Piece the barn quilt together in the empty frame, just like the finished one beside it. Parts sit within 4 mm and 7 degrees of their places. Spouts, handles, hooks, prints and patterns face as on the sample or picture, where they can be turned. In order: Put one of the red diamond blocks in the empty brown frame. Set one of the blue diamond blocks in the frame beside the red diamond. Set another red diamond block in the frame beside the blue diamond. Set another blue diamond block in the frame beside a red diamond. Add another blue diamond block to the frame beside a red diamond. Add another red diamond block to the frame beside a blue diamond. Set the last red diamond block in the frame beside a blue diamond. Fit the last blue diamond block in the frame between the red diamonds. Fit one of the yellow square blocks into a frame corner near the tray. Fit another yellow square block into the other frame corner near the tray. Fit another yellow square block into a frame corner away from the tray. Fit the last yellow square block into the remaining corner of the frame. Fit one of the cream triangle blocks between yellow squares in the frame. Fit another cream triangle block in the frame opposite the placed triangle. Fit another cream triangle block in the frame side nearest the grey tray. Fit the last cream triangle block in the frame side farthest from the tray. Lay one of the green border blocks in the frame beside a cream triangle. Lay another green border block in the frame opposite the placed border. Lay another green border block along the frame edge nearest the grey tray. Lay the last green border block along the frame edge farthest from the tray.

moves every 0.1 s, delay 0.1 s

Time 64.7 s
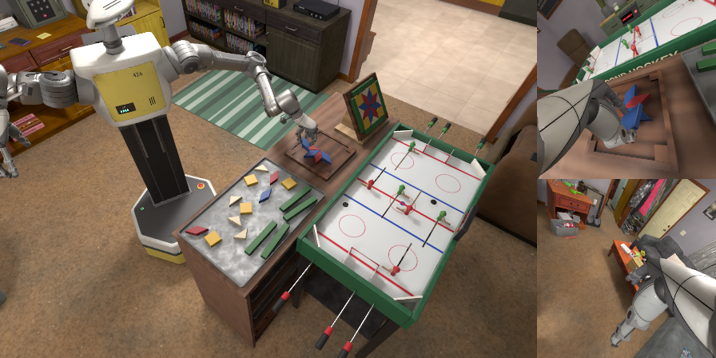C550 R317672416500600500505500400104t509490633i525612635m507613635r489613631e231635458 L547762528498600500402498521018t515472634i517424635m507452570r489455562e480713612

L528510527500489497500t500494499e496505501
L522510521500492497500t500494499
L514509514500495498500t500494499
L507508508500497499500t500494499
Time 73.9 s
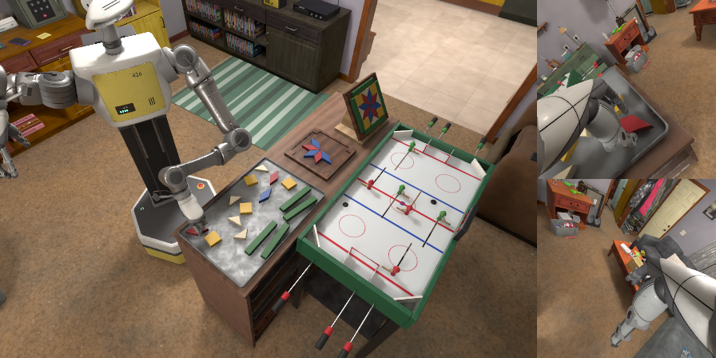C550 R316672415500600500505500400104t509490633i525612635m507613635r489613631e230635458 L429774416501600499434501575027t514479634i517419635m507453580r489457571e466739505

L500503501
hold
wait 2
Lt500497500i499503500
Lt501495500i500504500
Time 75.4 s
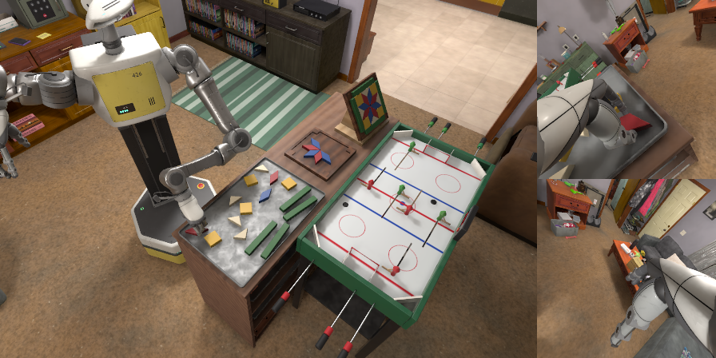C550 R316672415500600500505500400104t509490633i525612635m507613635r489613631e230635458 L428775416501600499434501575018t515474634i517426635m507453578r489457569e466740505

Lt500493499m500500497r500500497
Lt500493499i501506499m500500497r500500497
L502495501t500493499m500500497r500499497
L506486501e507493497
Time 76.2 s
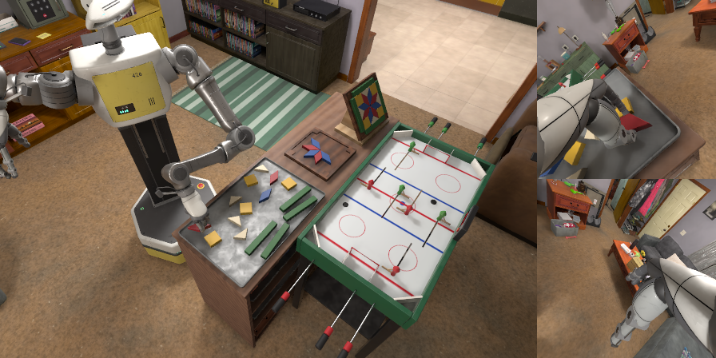C550 R316672415500600500505500400104t509490633i525612635m507613635r489613631e230635458 L436765417499600501436499577018t515473634i516426635m507452570r489455563e474733505

L544463507504505503500t500493499
L546463509504505503500t500493499
L546466513505505503500t500493498e532472516
L547468517505505503500t500493498e531471519
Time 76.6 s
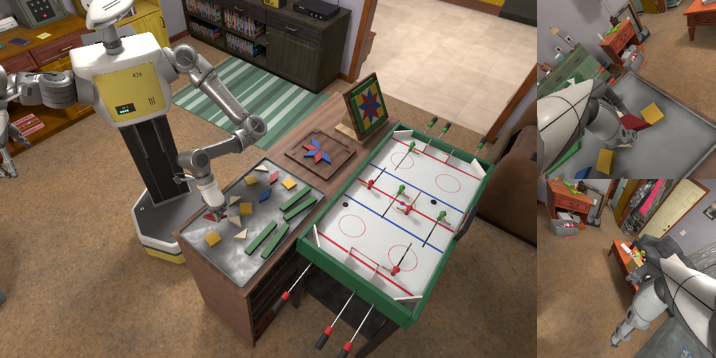C550 R316672415500600500505500400104t509490633i525612635m507613635r489613631e230635458 L454749420496600506442492581018t515473634i516426635m507452570r489455562e488723512

L546470522505504504500t500493498e528474524
L544473527506504504500t500494499i501507499e526476527
L542478533506503503500t500494499
L540482538506503503500t500494499
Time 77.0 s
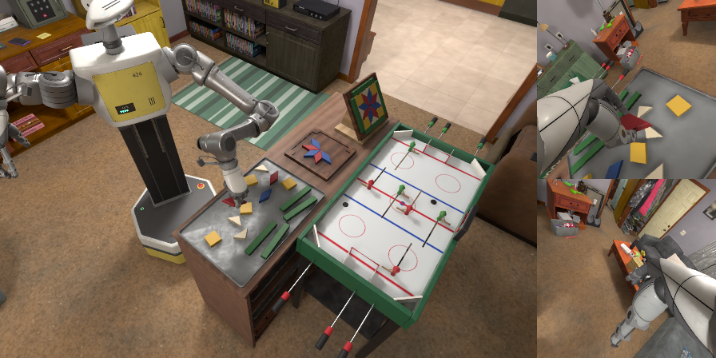C550 R316672415500600500505500400104t509490633i525612635m507613635r489613631e230635458 L473738430491599514448483584018t515473634i516426636m507452570r489455562e499712524

L539486542506503503500t500493499
L537490544505504503500t500493499
L537494545504504502500t500493498
L538497544503505501500t500493498
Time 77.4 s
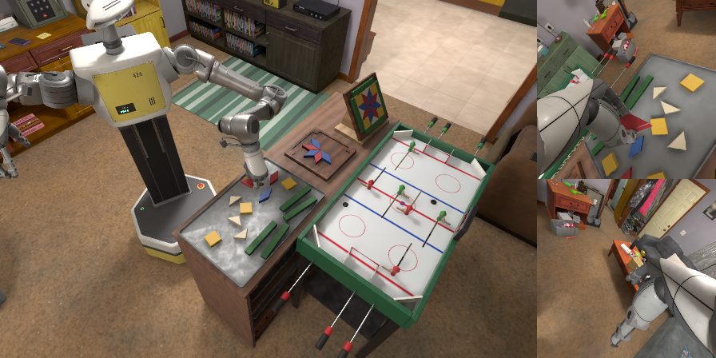C550 R316672415500600500505500400104t509490633i525612635m507613635r489613631e230635458 L488733448488597522454475585018t515473634i516426636m507452570r489455562e506705543

L540500542502507500500t500493498
L541504540500508500500t500494499
L542509537498509499500t500494499
L543513534497509499500t500494499
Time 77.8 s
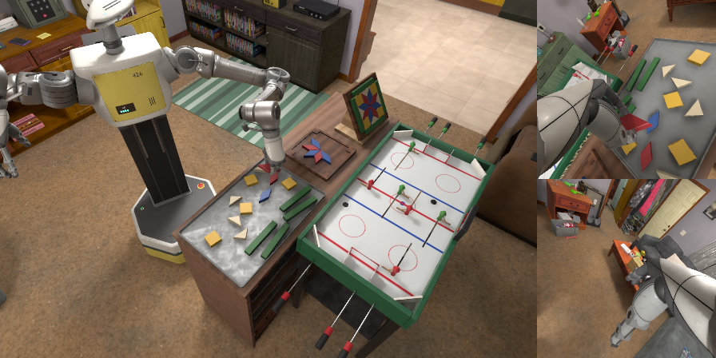C550 R316672416500600500505500400104t509490633i525612635m507613635r489613631e230635458 L505734465490596524463474589018t515473634i516426636m507452570r489455562e507698565

L544517532496508498500t500493499
L544521530495507498500t500493499
L544524530494505498500t500493499
L543524530494504498500t500493499
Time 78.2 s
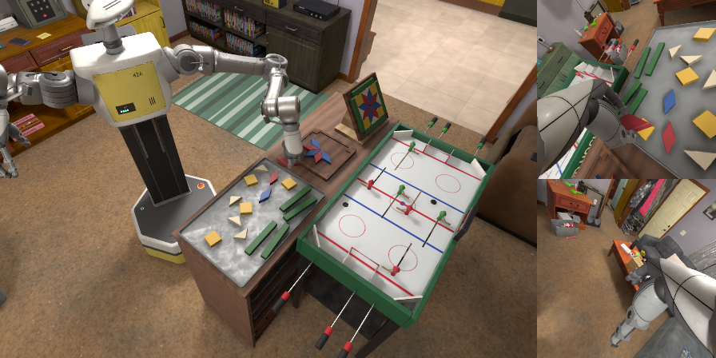C550 R317672416500600500505500400104t509490633i525612635m507613635r489613631e230635458 L524742478494598519473480594018t515473634i516426636m507452570r489455562e504696581

L542523531494503498500t500493499
L541522533494502498500t500493498
L541520535495501498500t500493498
L541518536495500498500t500493498
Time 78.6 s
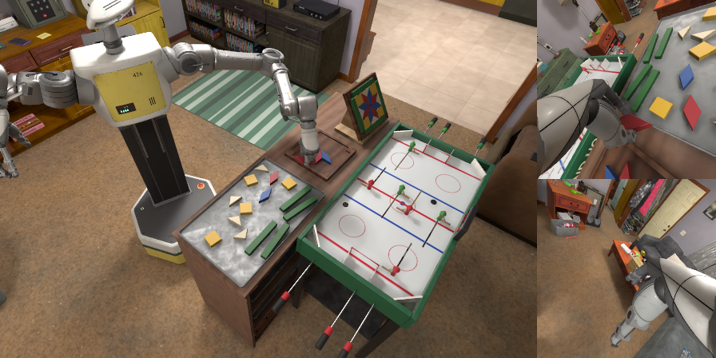C550 R317672416500600500505500400104t509490633i525612635m507613635r489613631e230635458 L542752491497599510477489597018t515473634i516426636m507452570r489455562e501696590

L541517537496500498500t500494499
L540515538496500498500t500494499
L538514538496499498500t500494499
L536513537497499498500t500493499
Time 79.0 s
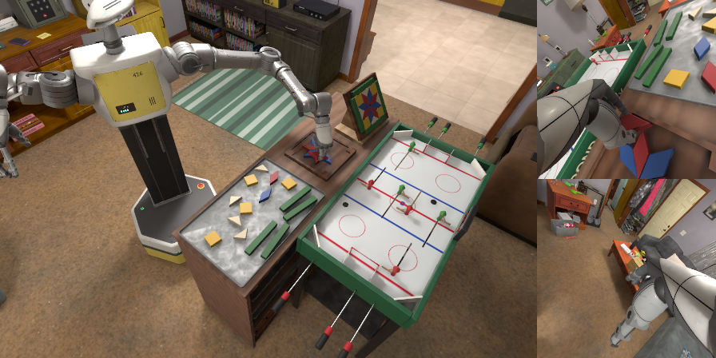C550 R317672416500600500505500400104t509490633i525612635m507613635r489613631e230635458 L560759507499600503477496597018t515473634i516426636m507452570r489455562e498699594

L533512533498499499500t500493499
L527511527498499499500t500493499
L519509520t500493499
L511508513499500499500t500493499
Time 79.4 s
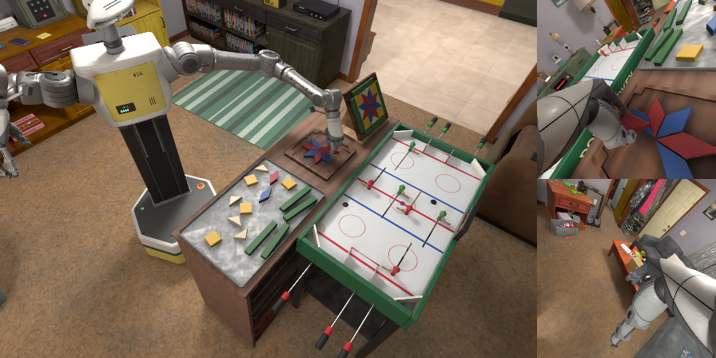C550 R317672416500600500505500400104t509490633i525612635m507613635r489613631e230635458 L573765520500600499475501597018t515473634i516426636m507452570r489455562e498702592

L505505507t499493498
L501502503t499493498
Lt499493498
Lt499493499
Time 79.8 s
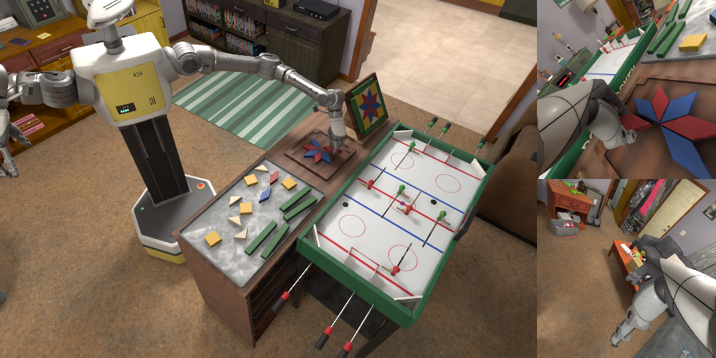C550 R317672416500600500505500400104t509490633i525612635m507613635r489613631e230635458 L576767522500600499475501597018t515473634i516426636m507452570r489455562e498703592

Lt499494499
Lt499493499
Lt499493499
L498497500t499493499
Lt499493499
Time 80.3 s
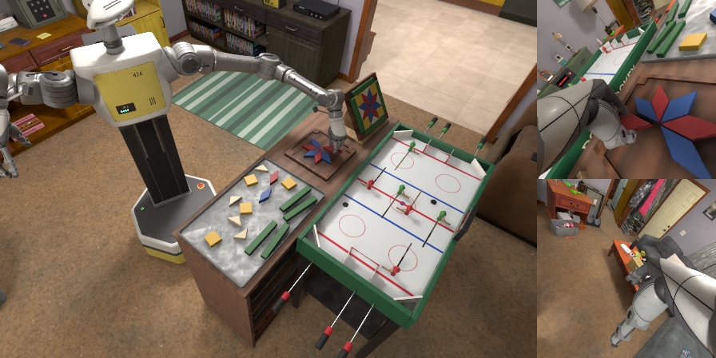C550 R317672416500600500505500400104t509490633i525612635m507613635r489613631e230635458 L575767522500600499475501597018t515473634i516426636m507452570r489455562e498703592

Lt499493498
Lt499493498
Lt499493498
L499499500t499493499
